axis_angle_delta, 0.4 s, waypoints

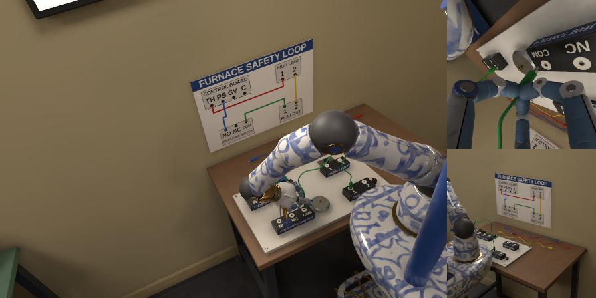R 307 232 102, 3 -72 -69, 88 35 -33, 0, tips 0 -10 133, 5 2 131, -7 6 133. Base. Camera -289 593 947, 76 -16 -63, -35 -92 -19

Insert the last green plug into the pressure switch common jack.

position: 0.2 0.1 -0.2; rotation: 0.26 -0.96 -0.07 0.7; gripper: 0.0; thumb: 0.0 1.1 -0.8; index: -1.1 -0.5 -0.9; middle: 1.3 -1.0 -1.2
base: 0.0 0.0 0.0
